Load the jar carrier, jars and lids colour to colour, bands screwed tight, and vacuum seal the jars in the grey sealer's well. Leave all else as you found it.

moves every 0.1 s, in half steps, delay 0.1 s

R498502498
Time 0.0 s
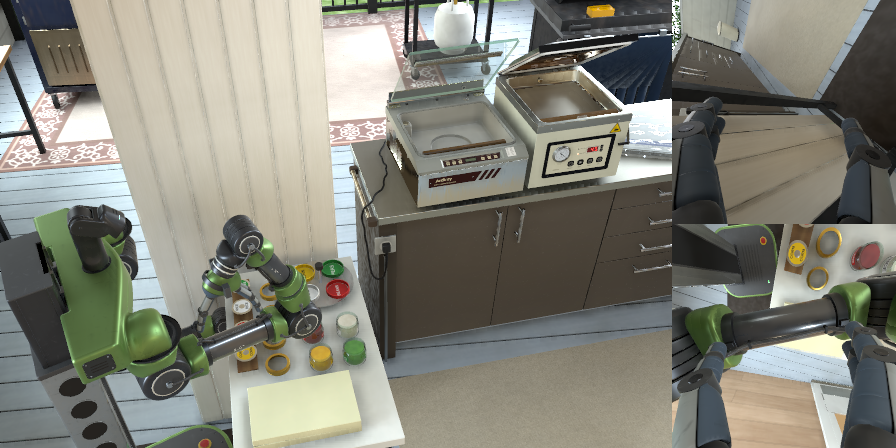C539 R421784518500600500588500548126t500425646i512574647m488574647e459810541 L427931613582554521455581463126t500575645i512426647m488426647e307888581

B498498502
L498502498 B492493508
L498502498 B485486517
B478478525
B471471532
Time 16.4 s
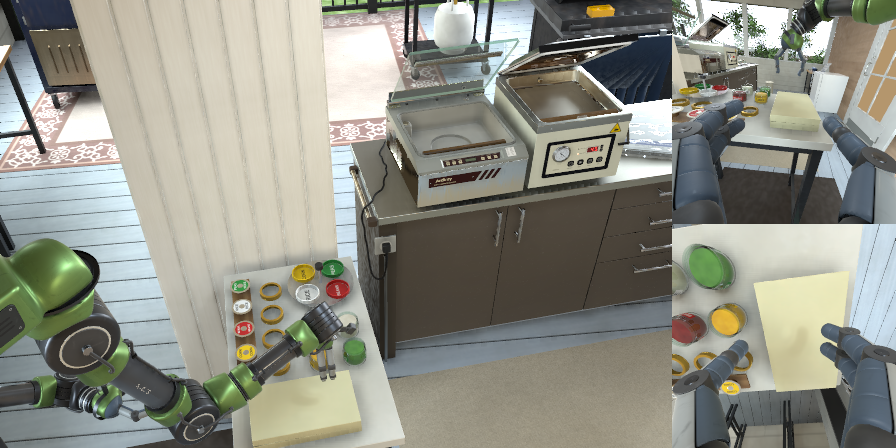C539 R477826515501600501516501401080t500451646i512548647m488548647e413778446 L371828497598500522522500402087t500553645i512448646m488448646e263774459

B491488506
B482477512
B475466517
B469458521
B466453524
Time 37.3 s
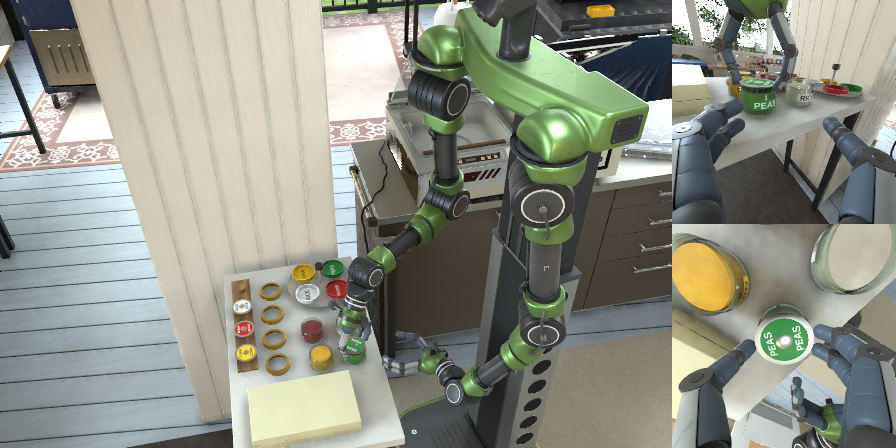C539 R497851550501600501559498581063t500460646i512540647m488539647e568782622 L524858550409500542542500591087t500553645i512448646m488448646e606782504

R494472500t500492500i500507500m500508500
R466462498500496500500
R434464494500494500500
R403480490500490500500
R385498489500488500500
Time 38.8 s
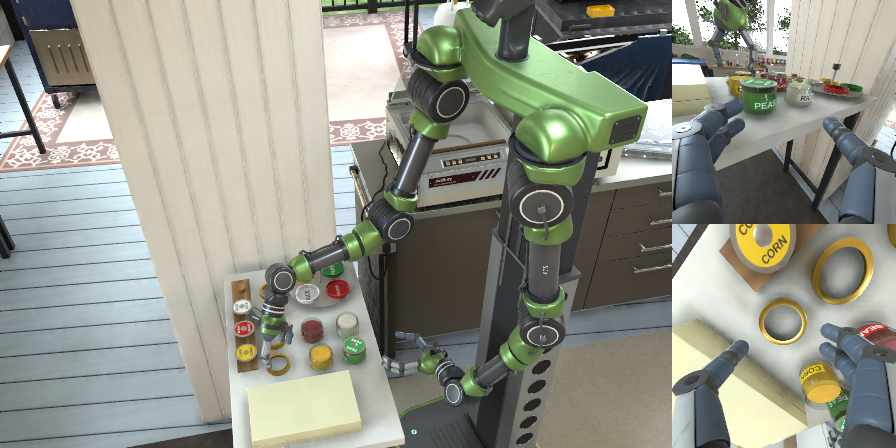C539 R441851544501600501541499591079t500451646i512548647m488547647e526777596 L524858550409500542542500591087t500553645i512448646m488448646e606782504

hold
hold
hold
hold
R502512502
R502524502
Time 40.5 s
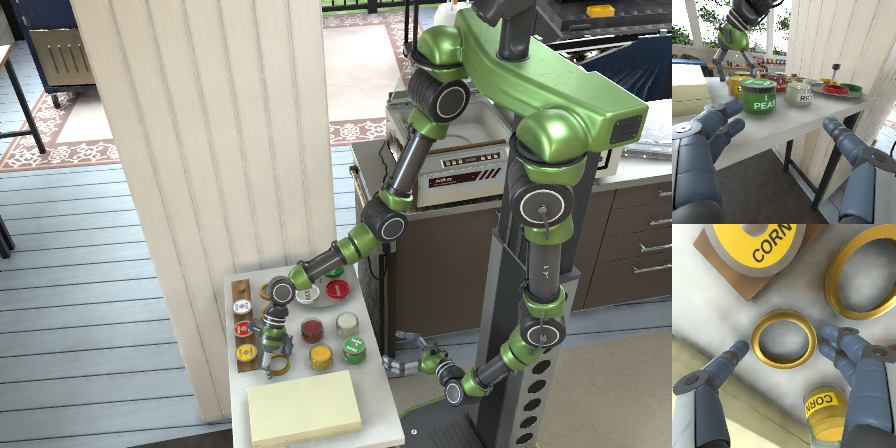C539 R441862545500600500541500591076t500453646i512546647m488546647e521775594 L524858550409500542542500591087t500553645i512448646m488448646e606782504

Rt500505500i500495500m500495500
Rt500505500i500495500m500495500
Rt500505500i500495500m500495500
Rt500501500i500499500m500499500
Rt500512498i500491499m500491499
Rt500524495i500482497m500482497
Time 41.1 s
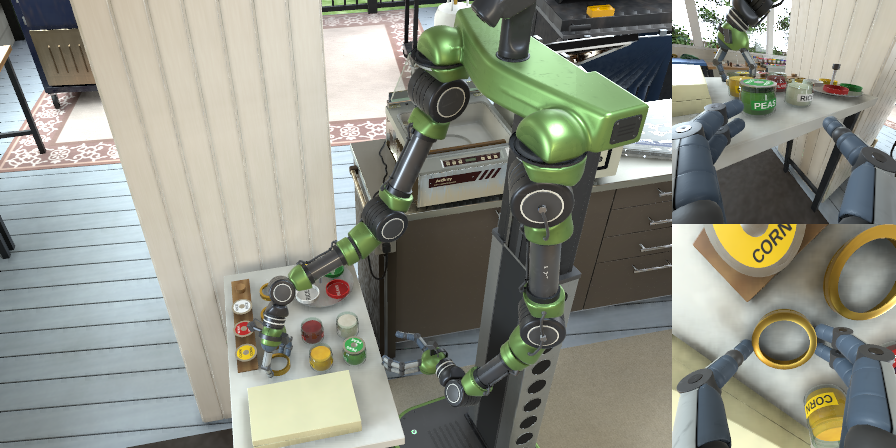C539 R441862545500600500541500591067t500457646i512542647m488541647e521775594 L524858550409500542542500591087t500553645i512448646m488448646e606782504

Rt500532491i500475495m500475495
R502498500t500530492
R502484500t500531492i500473495m500473495
R504466500500498500500
R518436501500486500500
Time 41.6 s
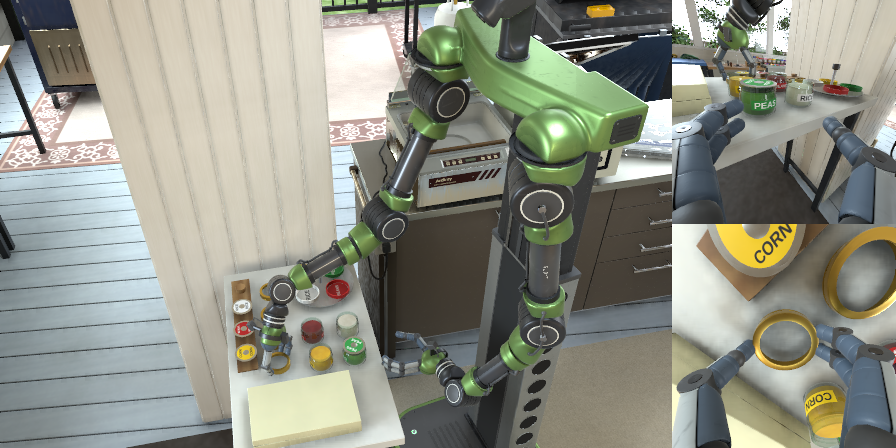C539 R441861545500600500541500591063t500461645i512541647m488541647e521775595 L524858550409500542542500591087t500553645i512448646m488448646e606782504

R538416504500472500500
R571424508500450500500
R597444510500430500500
R613466511500416500500
R617474511500412500500
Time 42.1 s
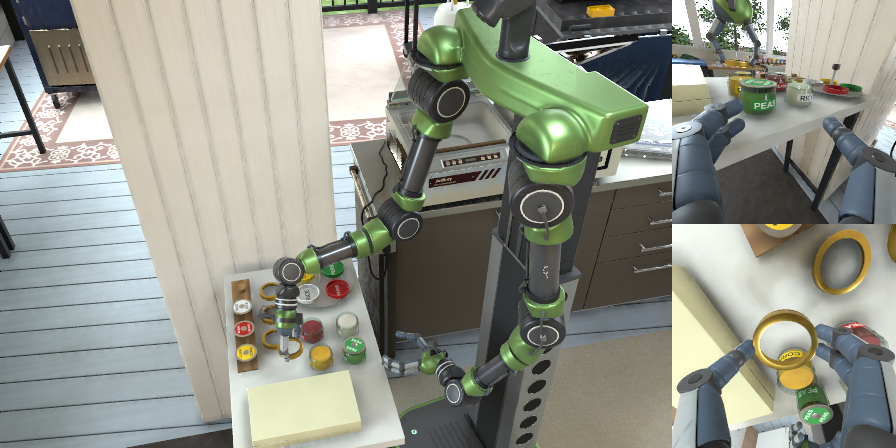C539 R454846546499600500509500600063t500461645i512541647m488540647e532780599 L524858550409500542542500591087t500553645i512448646m488448646e606782504

R617480511502412498500
R617482511502412498500
R619482513502410498500
R619482513500410498500
R615488511500412498500
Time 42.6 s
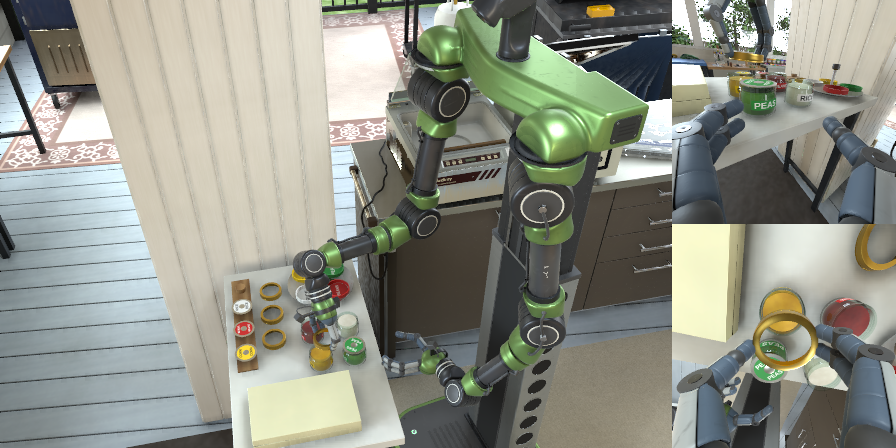C539 R479840548498600500444499583063t500461645i512541647m488540647e545782604 L524858550409500542542500591087t500553645i512448646m488448646e606782504

R603498510500418498500
R573516508502438498500
R538528504502460498500
R514528501500480498500
R504518500500492498500
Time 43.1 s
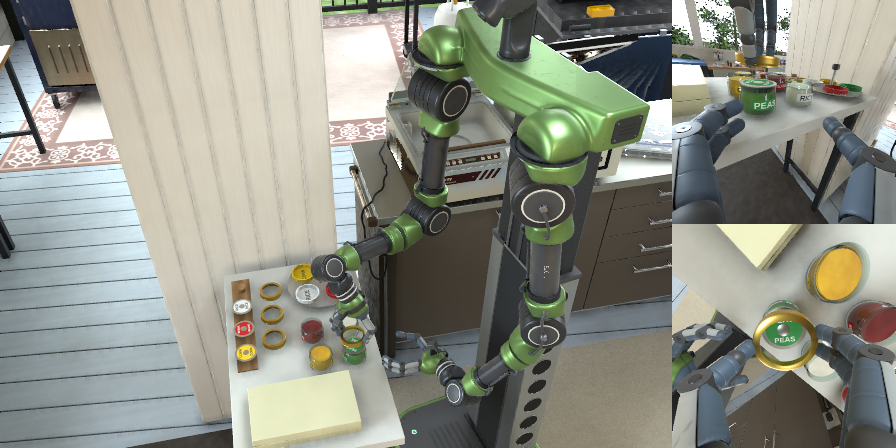C539 R496842550499600500411499546063t500461645i512541647m488540647e552783608 L524858550409500542542500591087t500553645i512448646m488448646e606782504

hold
hold
hold
hold
hold
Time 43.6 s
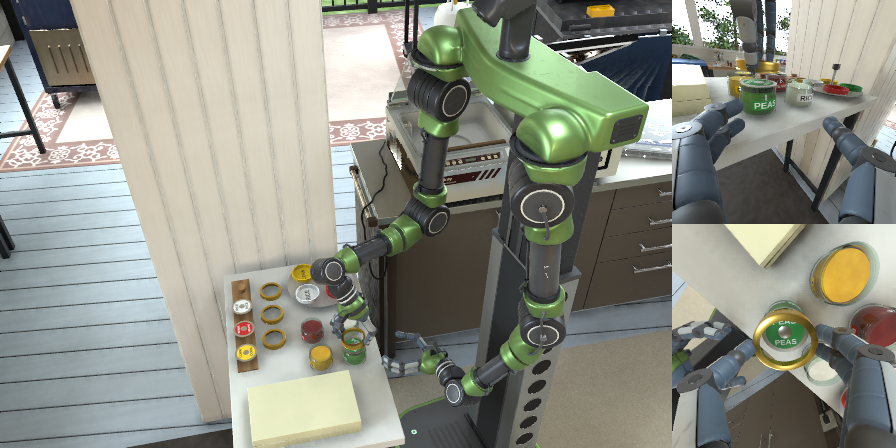C539 R497843550500600500411500545063t500461645i512541647m488540647e551783607 L524858550409500542542500591087t500553645i512448646m488448646e606782504

R502510502500490500500
R502520502500478500500
R502530502500470500500
R502534500500466500500
R504536500500476500500
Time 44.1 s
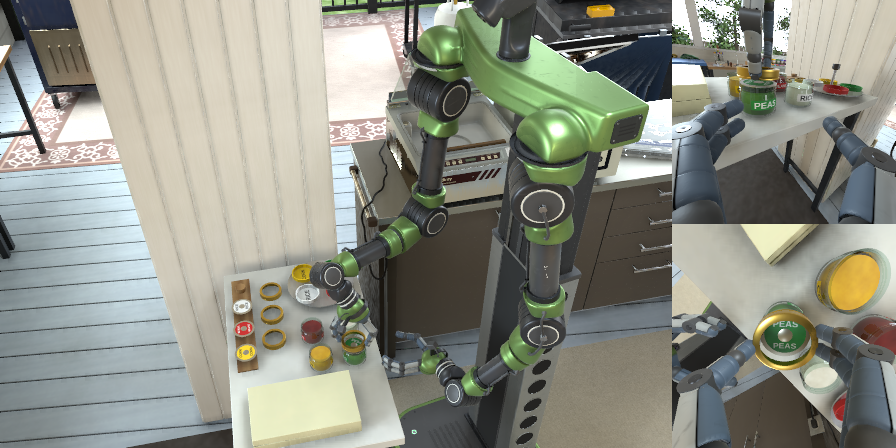C539 R497847550500600500405500533063t500461645i512541647m488540647e550783606 L524858550409500542542500591087t500553645i512448646m488448646e606782504

R502532500500492500500
R502522502500522500500
R500512502500552500500
R502510502500582500500
R502510502500604498500
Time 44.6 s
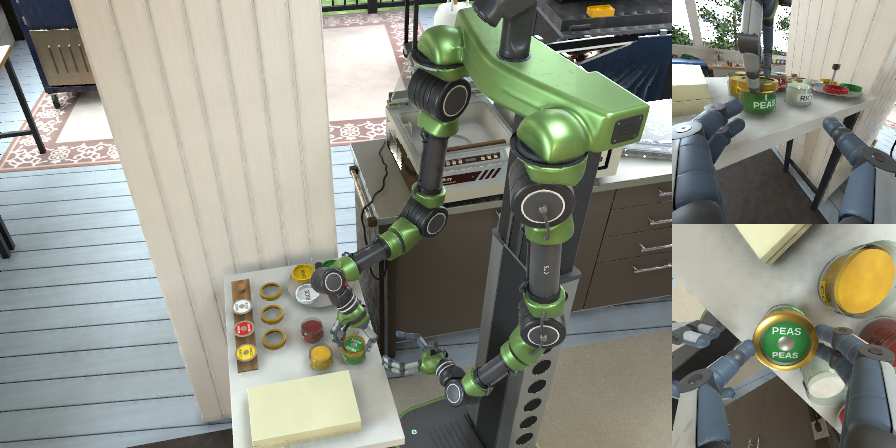C539 R496851550499600500410499543063t500461645i512541646m488540646e550783606 L524858550409500542542500591087t500553645i512448646m488448646e606782504

R502510502498614498500
R502510504498618498500
R502510504498620498500
R502510504498620500500
R502510504498618500500
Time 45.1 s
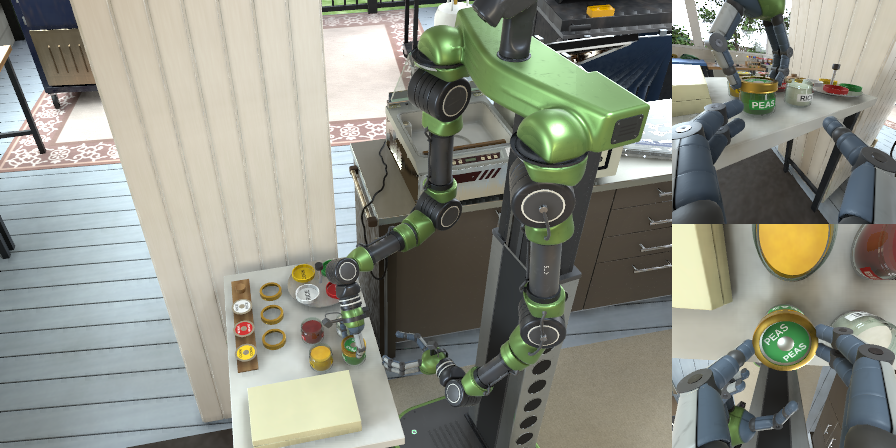C539 R496851550500600502475498597063t500461645i512541646m488540646e561783614 L524858550409500542542500591087t500553645i512448646m488448646e606782504

R504510504496616500500
R504510502496604500500
R504508500496586502500
R502508500496554502500
R502508500496528502500
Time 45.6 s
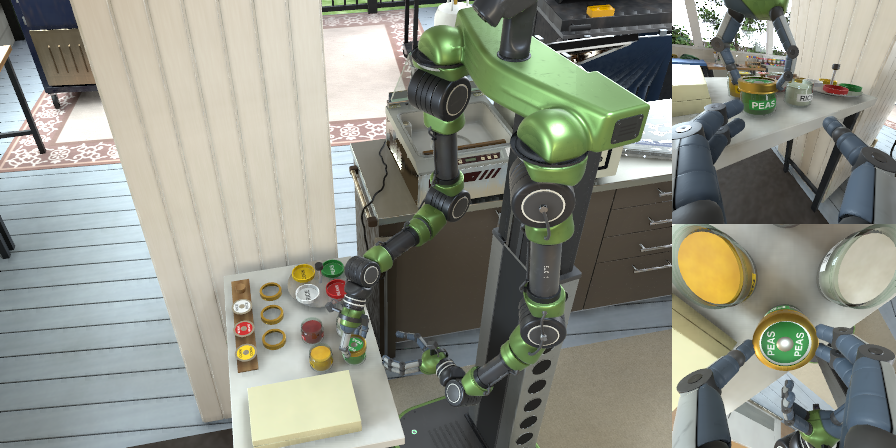C539 R496851550500600501550499586063t500461645i512541646m488540646e568782621 L524858550409500542542500591087t500553645i512448646m488448646e606782504

hold
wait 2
R502506500498500500500t500523496i500479497m500479497
R504504500t500508499i500493499m500493499
R502502500t500499500i500501500m500501500
R504502500498496500500t500498500i500502500m500502500
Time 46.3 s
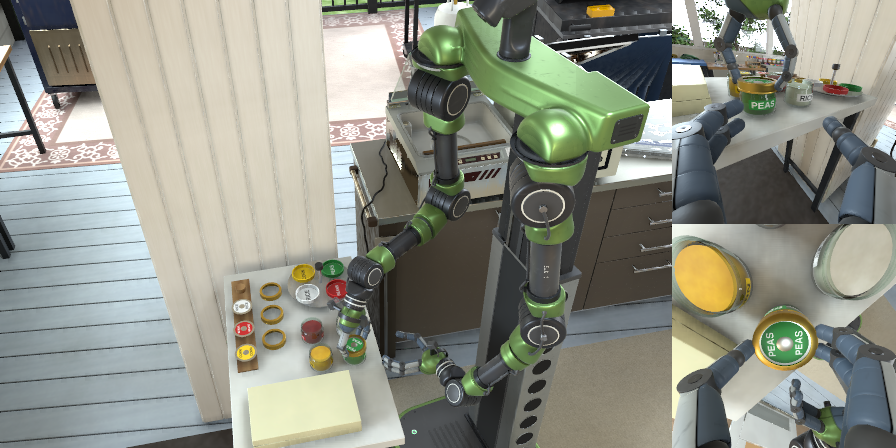C539 R496851550500600501556499583064t500460645i512541646m488541646e568782622 L524858550409500542542500591087t500553645i512448646m488448646e606782504

R504502500498474500500t500497500i500503500m500503500
R504502500498448500500t500497500i500504500m500504500
R502502500500418502500t500493500i500506500m500506500
R502502500500398502500t500492500i500504500m500504500
R500502500498388500500t500496500i500502500
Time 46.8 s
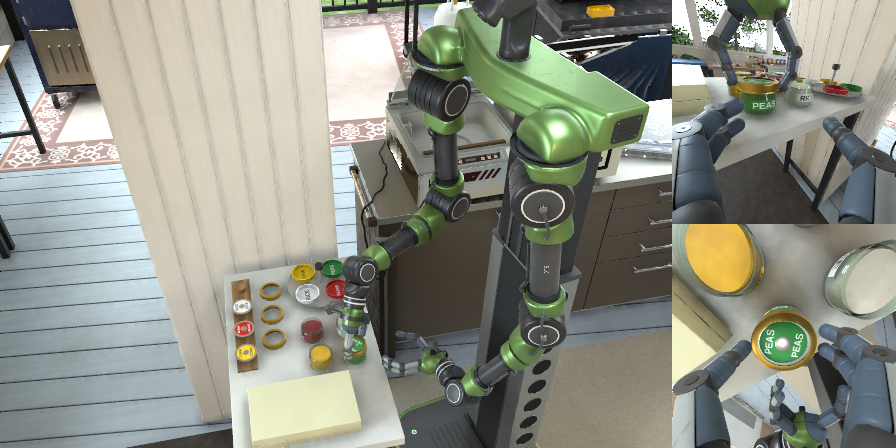C539 R497851550500600501524499597076t500454645i512547646m488546646e568782620 L524858550409500542542500591087t500553645i512448646m488448646e606782504

R500500500498384500500
R500500498498382500500
R500500500500382500500
R502502500500384500500
R502502502500386500500
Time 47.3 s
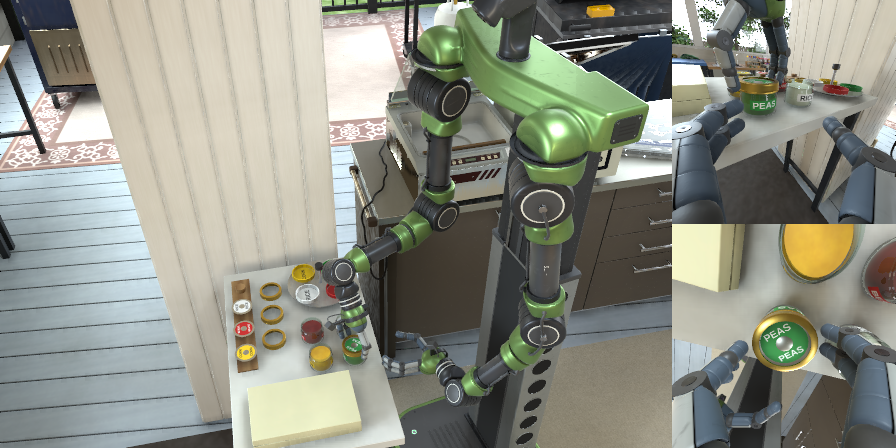C539 R497851550499600500439500579080t500451645i512548646m488547646e559783612 L524858550409500542542500591087t500553645i512448646m488448646e606782504

R502502502500398500500
R502500502502414500500
R502500502502446500500
hold
R502502500
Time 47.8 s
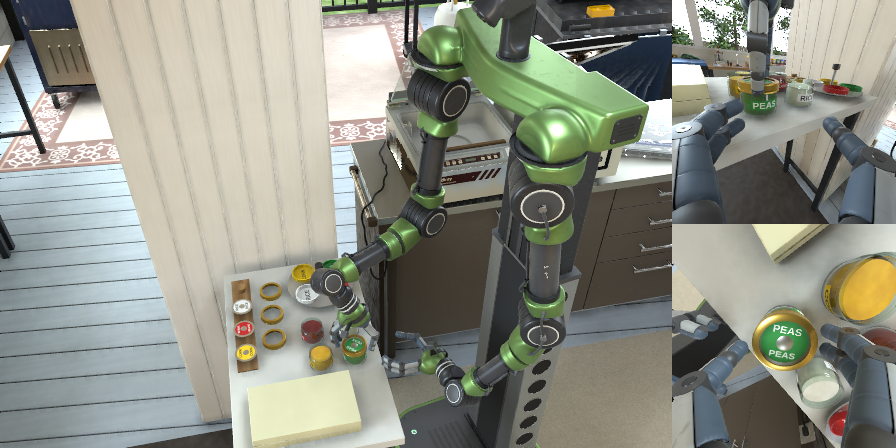C539 R497851550499600499403499526079t500451645i512548646m488547646e549783606 L524858550409500542542500591087t500553645i512448646m488448646e606782504

hold
hold
Rt500506500i500495500m500495500
hold
Rt500506500i500495500m500494500
Rt500506500i500495500m500495500
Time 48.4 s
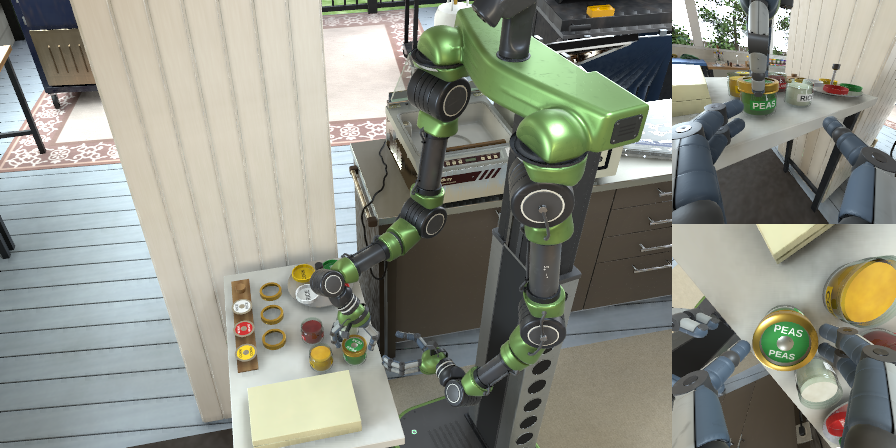C539 R497851550499600499403499525071t500456645i512544646m488544646e549783605 L524858550409500542542500591087t500553645i512448646m488448646e606782504

Rt500506500i500495500m500495500
Rt500501500i500499500m500499500
Rt500511499i500491499m500491499
Rt500523496i500482498m500482498
Rt500532492i500475496m500475496
R502506502
R502510502500504500500t500532491i500474495m500474495
R502512502500526500500
R500512500500552500500t500531492
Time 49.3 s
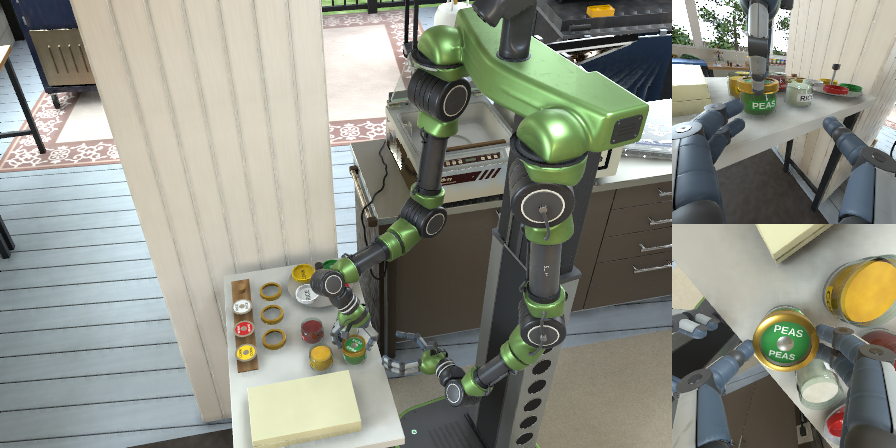C539 R497852550499600499404499527063t500461644i512541646m488541646e549783605 L524858550409500542542500591087t500553645i512448646m488448646e606782504

R500512500500582500500
R500512500500602500500
R500512502500614500500
R500512502498618498500
R500512502498620500500
